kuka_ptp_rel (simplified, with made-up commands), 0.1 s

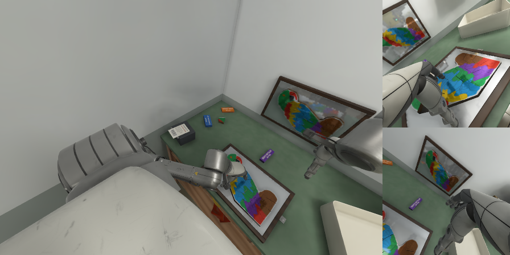R joints 79 41 -64 113 -127 93 -97, 561 -24 305, 0 0 -100, 100 0 0, 104, tips 9 -10 133, 25 112 135, 7 113 135, -11 113 131. L joints 4 37 -49 131 7 -70 44, 431 126 55, -4 -11 -99, -93 36 0, 73, tips 9 10 133, 16 -112 134, 7 -47 82, -11 -44 71. Torso joints 821. Base. Head 50 47. Camera 106 62 719, 44 52 -73, 77 -64 0

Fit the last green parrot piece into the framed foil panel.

L: PTP_REL {A1 0.37, A2 0.49, A3 0.20, A4 0.02, A5 0.13, A6 -0.21, A7 1.12}
L: GRIP(66.1)
L: SET_thumb({thumb_x 1.0, thumb_y -3.9, thumb_z -1.0})
L: SET_index({index_x 0.0, index_y 3.0, index_z 0.0})
